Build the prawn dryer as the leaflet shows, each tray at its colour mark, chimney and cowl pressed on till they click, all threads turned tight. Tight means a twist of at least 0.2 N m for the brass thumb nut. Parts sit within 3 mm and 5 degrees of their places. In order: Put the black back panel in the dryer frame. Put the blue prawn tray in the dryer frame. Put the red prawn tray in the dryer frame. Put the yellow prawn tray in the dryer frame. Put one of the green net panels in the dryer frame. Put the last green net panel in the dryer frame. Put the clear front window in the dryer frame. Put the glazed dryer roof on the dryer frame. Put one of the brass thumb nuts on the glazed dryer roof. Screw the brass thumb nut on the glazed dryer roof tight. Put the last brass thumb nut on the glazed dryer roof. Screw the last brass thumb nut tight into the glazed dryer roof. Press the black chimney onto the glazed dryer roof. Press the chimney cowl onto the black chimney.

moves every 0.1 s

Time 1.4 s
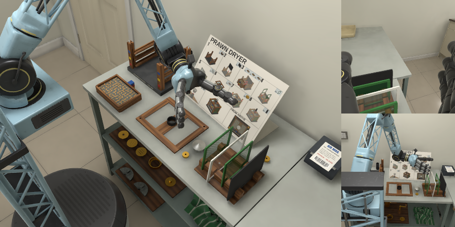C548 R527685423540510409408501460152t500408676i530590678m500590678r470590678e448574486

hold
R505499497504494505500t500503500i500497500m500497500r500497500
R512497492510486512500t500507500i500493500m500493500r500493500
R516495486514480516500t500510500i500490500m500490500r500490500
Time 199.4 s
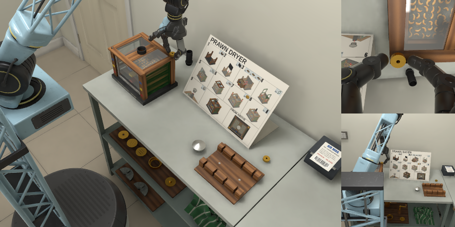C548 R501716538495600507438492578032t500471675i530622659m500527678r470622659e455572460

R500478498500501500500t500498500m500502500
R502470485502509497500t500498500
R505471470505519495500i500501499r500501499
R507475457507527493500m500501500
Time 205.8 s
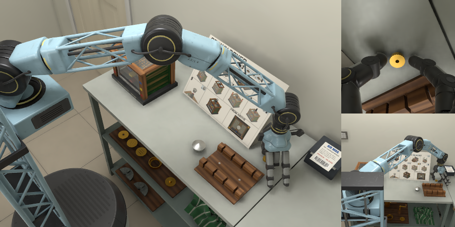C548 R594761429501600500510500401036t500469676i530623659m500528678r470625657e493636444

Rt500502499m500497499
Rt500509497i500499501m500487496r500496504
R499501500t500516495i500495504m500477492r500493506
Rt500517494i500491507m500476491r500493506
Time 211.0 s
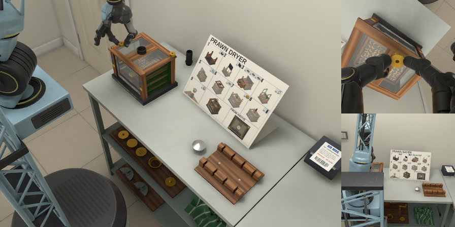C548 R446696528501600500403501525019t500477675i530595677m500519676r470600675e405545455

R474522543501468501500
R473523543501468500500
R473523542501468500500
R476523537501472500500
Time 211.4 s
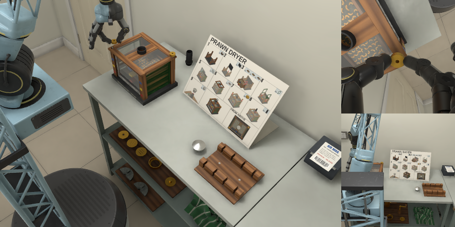C548 R435705546500600500402500479019t500477675i530595677m500519676r470600675e422552465

R482524530501477500500
R488518518501486500500
R495508507501494500500
hold
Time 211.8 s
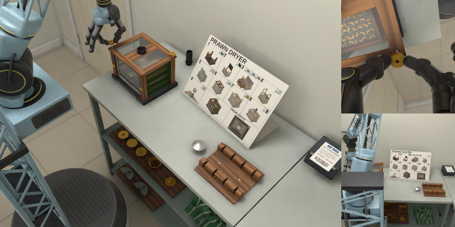C548 R431711553501600500407500462019t500477675i530595677m500519676r470600675e430557473

hold
R501505499
R501509498
R501507498
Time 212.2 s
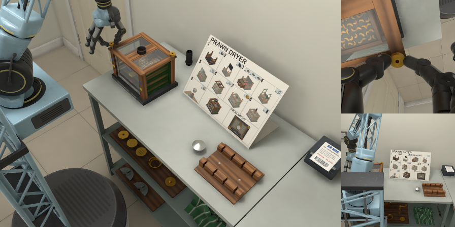C548 R431714552500600501407501462019t500477675i530595677m500519676r470600675e431558474

hold
hold
hold
R500500500
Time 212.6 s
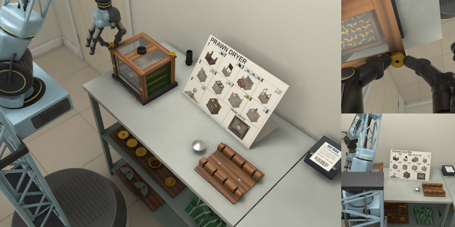C548 R431714552500600501407501463019t500477675i530595677m500519676r470600675e431558474

R500501500
R500502500
R500503500
hold
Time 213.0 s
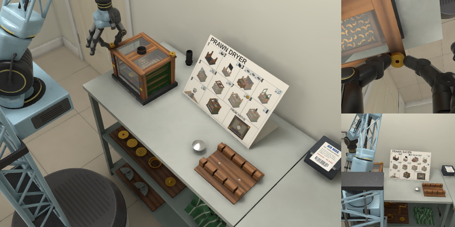C548 R432715552500600501407501463019t500477675i530595677m500519676r470600675e431559475

R499501500
R500501500
R500502500
R500502500
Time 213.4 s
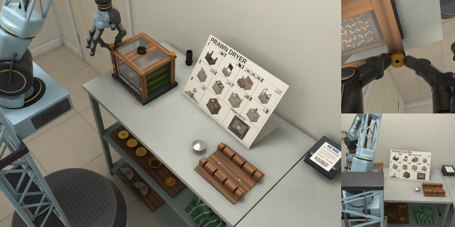C548 R431716552500600501407501463019t500477675i530595677m500519676r470600675e432559475

R500500500
hold
hold
hold
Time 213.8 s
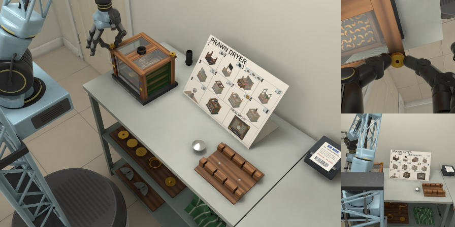C548 R432715552501600501407501463019t500477675i530595677m500519676r470600675e432559475

hold
hold
R500499501500522501500
R500499501500543501500t500513496m500480492
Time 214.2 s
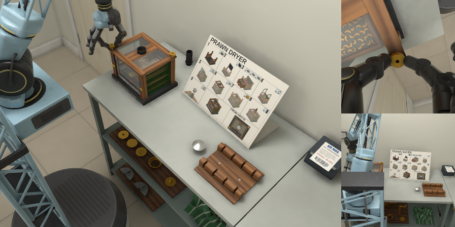C548 R432715552500600501402500482019t500477675i530595677m500519676r470600675e431558476

R500500502500553500500t500511496m500481492
R500500502500552500500m500483493
R501500501500552500500t500510497
R501500501500552500500
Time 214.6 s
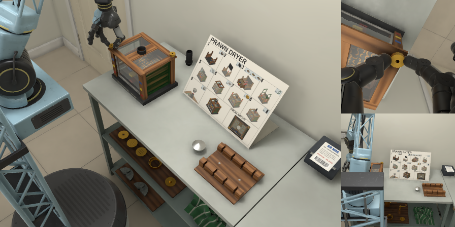C548 R431715552500600501416500554019t500477675i530595677m500519676r470600675e421555481

R501500502500551500500t500509497m500484494
R501500501500551500500
R501500501500551500500
R501500501500552500500
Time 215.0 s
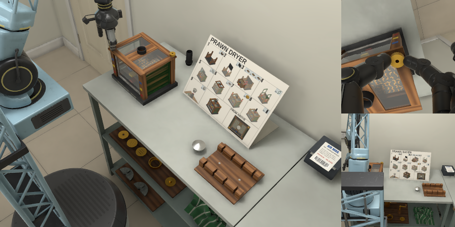C548 R432715552500600501474499597020t500476675i530595677m500519676r470600675e414553485

R502500500500552500500
R501500500500551500500
R501500500500551500500
R501500500500551500500
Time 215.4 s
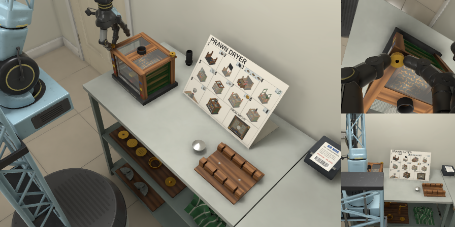C548 R432715552500600501547499588020t500476675i530595677m500519676r470600675e407552489

R501500499500551499500t500508497m500487495
R500500499500551499500t500504499m500494498
R500501499500551500500t500499500m500500501
R500501499500529500500m500501500
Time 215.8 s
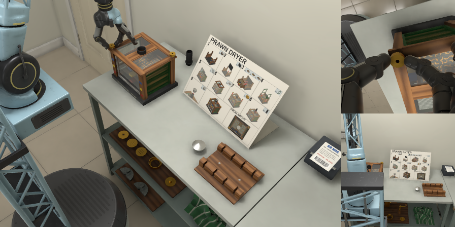C548 R432715552500600501593499536022t500475675i530595677m500520677r470600675e401552492

R500500500500489500500t500499500
R500500500500459500500
R500500500500449500500
R500500500500448500500
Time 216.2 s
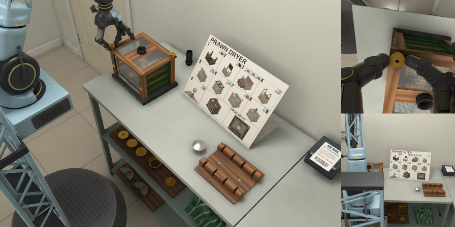C548 R432715552501600501561499579025t500474675i530595677m500522677r470600675e404552491

R500500500500447500500
R500500500500448500500m500498499e519502489
R500500500500448500500
R500500500500448500500
